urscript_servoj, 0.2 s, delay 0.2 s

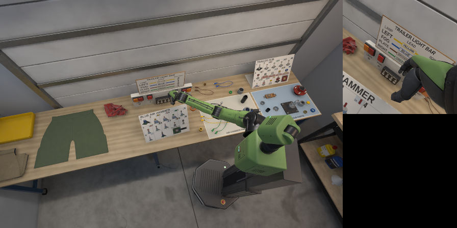R joints 27 29 79 -76 51, 604 -450 300, 14 1 -99, 57 -82 7, 62, tips 14 9 125, 21 86 126, 4 86 125, -12 86 122. Torso joints 912. Base. Camera 451 340 1600, 9 -45 -89, -98 -19 0
servoj([0.4719, 0.5079, 1.3830, -1.3252, 0.8940])
rq_move(90)
set_thumb([0.014, 0.009, 0.125])
set_index([0.021, 0.086, 0.126])
set_middle([0.004, 0.086, 0.125])
set_ring([-0.012, 0.086, 0.122])
set_torso([0.912])
set_base([0.000, 0.000, 0.0000])

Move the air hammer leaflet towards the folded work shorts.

servoj([0.7508, 0.3872, 1.0376, -1.4187, 0.9215])
set_thumb([0.015, 0.008, 0.125])
set_base([0.000, 0.000, -0.0005])
